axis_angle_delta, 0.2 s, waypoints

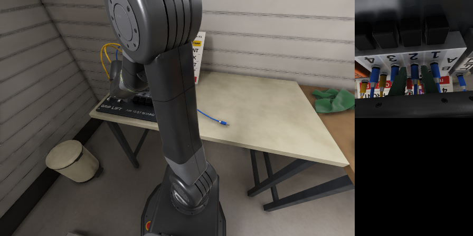R 450 327 78, 64 0 -77, 0 100 0, 26. Base. Head 13 48. Camera -93 19 506, 65 15 -74, 23 -97 0

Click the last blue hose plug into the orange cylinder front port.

position: -2.0 0.1 1.0; rotation: 0.11 -0.74 -0.66 0.6
base: 0.0 0.0 0.0
head: -0.2 -0.1
